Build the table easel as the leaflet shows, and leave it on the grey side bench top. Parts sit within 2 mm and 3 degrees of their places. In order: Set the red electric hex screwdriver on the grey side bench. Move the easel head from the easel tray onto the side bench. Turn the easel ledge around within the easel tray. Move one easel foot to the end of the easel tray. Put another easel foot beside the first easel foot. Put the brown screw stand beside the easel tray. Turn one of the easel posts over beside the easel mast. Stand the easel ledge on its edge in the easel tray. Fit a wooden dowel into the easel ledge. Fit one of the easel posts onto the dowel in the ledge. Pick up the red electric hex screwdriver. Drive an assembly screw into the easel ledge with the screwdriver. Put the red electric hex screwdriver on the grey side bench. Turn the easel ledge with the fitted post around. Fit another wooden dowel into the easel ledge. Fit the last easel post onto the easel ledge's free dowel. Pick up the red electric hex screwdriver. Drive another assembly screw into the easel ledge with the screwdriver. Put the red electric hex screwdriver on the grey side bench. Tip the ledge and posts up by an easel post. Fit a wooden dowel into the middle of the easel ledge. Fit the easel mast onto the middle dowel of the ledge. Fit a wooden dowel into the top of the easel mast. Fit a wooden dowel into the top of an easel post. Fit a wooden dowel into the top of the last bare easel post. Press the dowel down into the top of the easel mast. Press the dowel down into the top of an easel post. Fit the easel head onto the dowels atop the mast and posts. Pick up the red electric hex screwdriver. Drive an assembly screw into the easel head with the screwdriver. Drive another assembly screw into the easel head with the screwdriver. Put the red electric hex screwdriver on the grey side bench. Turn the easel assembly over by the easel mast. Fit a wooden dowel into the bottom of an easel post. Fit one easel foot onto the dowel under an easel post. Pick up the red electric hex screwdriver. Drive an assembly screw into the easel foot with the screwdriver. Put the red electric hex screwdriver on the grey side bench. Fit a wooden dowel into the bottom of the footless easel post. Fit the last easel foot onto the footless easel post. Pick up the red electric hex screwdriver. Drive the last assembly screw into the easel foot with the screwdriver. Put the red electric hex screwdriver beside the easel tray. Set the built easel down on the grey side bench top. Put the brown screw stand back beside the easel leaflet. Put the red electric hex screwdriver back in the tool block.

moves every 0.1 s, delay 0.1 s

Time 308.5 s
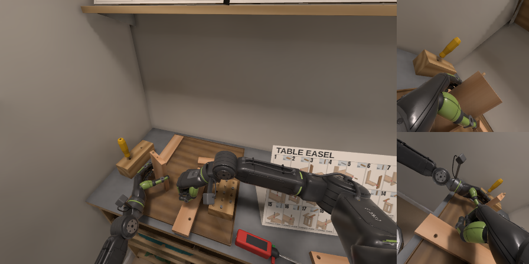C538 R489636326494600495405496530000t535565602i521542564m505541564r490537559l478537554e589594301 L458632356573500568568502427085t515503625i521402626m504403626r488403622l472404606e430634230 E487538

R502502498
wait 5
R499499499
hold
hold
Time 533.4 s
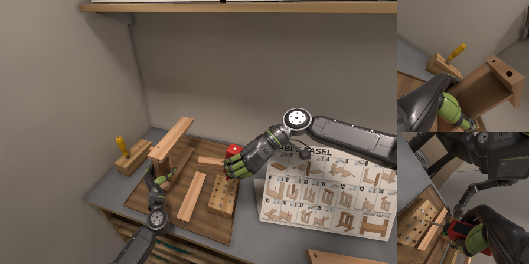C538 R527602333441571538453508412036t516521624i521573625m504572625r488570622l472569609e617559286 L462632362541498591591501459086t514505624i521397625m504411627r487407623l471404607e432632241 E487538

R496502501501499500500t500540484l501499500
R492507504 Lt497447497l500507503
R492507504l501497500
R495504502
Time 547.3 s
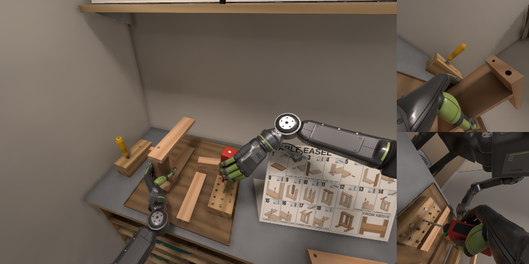C538 R524608336443573538453508412036t515521624i521572625m504571625r487569621l472568609e614562289 L462633362541498591591501459086t515505624i521397625m504411627r487407623l471404607e433632241 E487538

hold
hold
hold
hold
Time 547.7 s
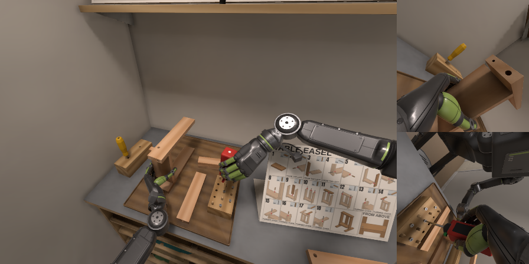C538 R524608336443573538453508412036t515521624i521572625m504571625r487569621l472568609e614562289 L462633362541498591591501459086t515505624i521397625m504411627r487407623l471404607e433632241 E487538

hold
hold
hold
hold
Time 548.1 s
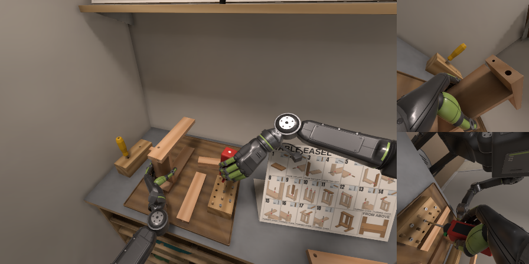C538 R524608336443573538453508412036t515521624i521572625m504571625r487569621l472568609e614562289 L462633362541498591591501459086t515505624i521397625m504411627r487407623l471404607e433632241 E487538

hold
hold
hold
hold
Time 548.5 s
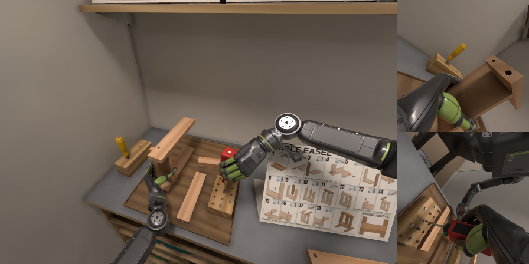C538 R524608336443573538453508412036t515521624i521572625m504571625r487569621l472568609e614562289 L462633362541498591591501459086t515505624i521397625m504411627r487407623l471404607e433632241 E487538

Li499521504l501507503
hold
hold
R499496499
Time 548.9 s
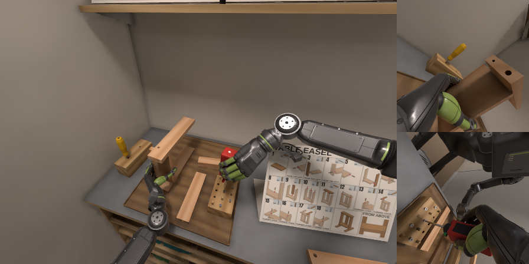C538 R524608336443573538453508412036t515521624i521572625m504571625r487569621l472568609e614562289 L462633362541498591591501459086t515505624i520397625m504412627r487407623l471404607e433632241 E487538

R499492499
R499488499500500501500
R499487498
R499487499
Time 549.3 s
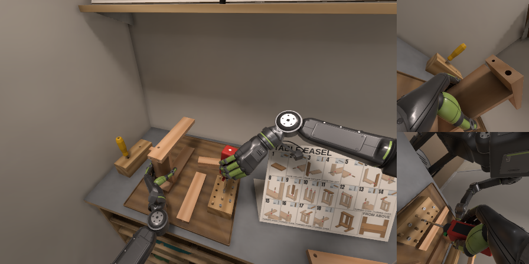C538 R524605335442572538453508412036t515521624i521572625m504571625r488569621l472568609e615561289 L462633362541498591591501459086t515505624i520397625m504412627r487407623l471404607e432632241 E487538

R499487499
R499486499
R499484498
R499484499
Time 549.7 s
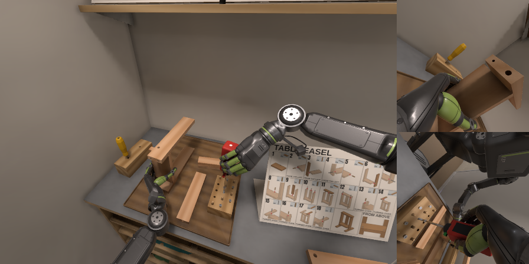C538 R524599335442572538453508412036t515521624i521572625m504571625r488569621l472568609e615560289 L462633362541498591591501459086t515505624i520397625m504412627r487407623l471404607e432632241 E487538

R500485499
R500488499
R499491499t502540484r500494499l500499500
hold
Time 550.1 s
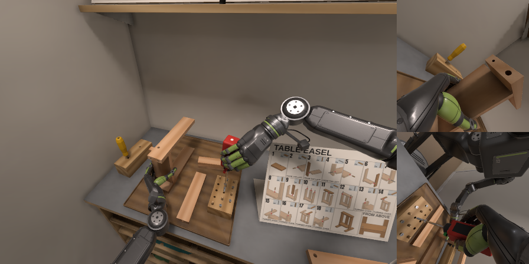C538 R524595336442572538453508412036t515521624i521572625m504571625r487569621l472568609e615559289 L462633362541498591591501459086t515505624i520397625m504411627r487407623l471404607e432632241 E487538

hold
hold
R498489499e500495501
R496479499e498492503
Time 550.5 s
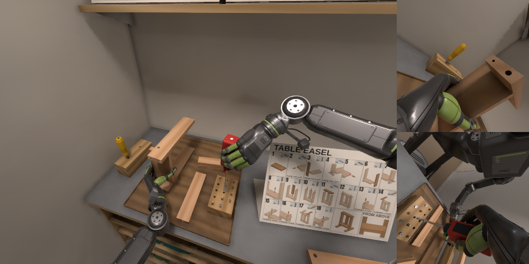C538 R524593336442572538453508412036t515521624i521572625m504571625r487570622l472568609e614558289 L462633362541498591591501459086t515505624i520397625m504411627r487407623l471404607e432632241 E487538

R487476501501502500500e494493509
R476477503501503501500e488494514
R466474505500504501500e483492520
R460470507500506500500e476487525 Lt498447497i501521504l499507503
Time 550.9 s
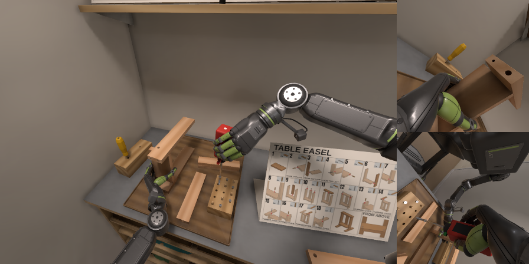C538 R515583338443572540449508414036t515521624i521572625m504571625r487569622l472568609e609555295 L462633362541498591591501459086t515505624i520397625m504411627r487407623l471404607e432632241 E487538

R457468507500506500500e475484524
R456468507501506500500
R456468507501507500500
R456468507501507500500
